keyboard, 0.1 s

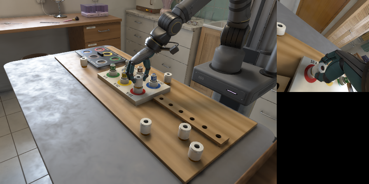R 15 322 625, 2 100 -1, -97 1 -25, 26, tips 12 20 104, 21 58 105, 6 59 105. Base. Camera 408, 2 52 86, 100 -4 0

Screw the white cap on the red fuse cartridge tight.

> e10 x15
